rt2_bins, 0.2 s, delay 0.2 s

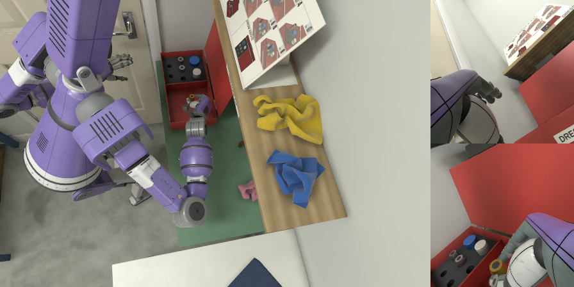R 418 -104 144, 4 82 -57, 100 -7 -4, 9, tips 16 29 124, 16 61 125, 7 45 63, -10 43 56. L 285 200 101, 90 -22 -38, -36 9 -93, 96, tips 15 12 123, 21 -106 124, 4 -106 125, -13 -107 122. Base. Camera 43 -539 1113, 30 21 -93, 76 -64 11

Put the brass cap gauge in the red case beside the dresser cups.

0 138 152 125 129 128 121 255 128 128 128 128 128 128 128 128 128 128 128 128 128 128 128 128 128 128 0 128 128 128 128 128 128 128 128 128 128 128 128 128 128 128
